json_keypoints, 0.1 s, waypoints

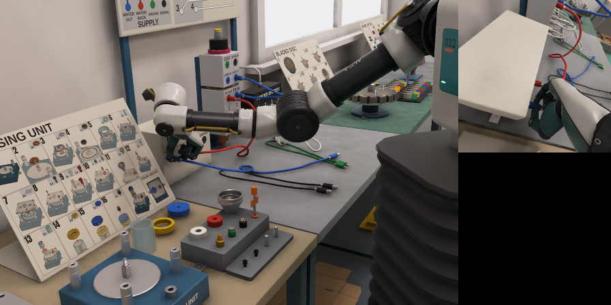R 526 -537 71, 33 -11 -94, -78 -60 -20, 1, tips 16 35 105, 19 57 107, 6 45 63, -10 43 56, -22 42 51. Base. Camera 615 721 548, -18 -92 -34, -98 20 -4
{"arm": {"points": [486.5, -523.0, 183.8, 533.8, -530.4, 73.3, 517.7, -542.9, 69.2], "thumb": [15.6, 35.2, 105.3], "index": [18.5, 57.4, 107.3], "middle": [6.5, 44.6, 62.9], "ring": [-10.1, 43.2, 55.9], "little": [-22.0, 41.8, 50.7]}, "base": [0.0, 0.0, 0.000]}

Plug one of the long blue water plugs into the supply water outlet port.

{"arm": {"points": [487.2, -523.3, 183.7, 534.4, -531.4, 73.2, 518.9, -543.4, 69.3], "thumb": [23.2, 56.4, 92.1], "index": [23.4, 35.9, 91.7], "middle": [6.5, 44.6, 62.8], "ring": [-10.4, 42.6, 56.1], "little": [-21.3, 40.9, 51.5]}, "base": [-0.1, 0.0, 0.001]}
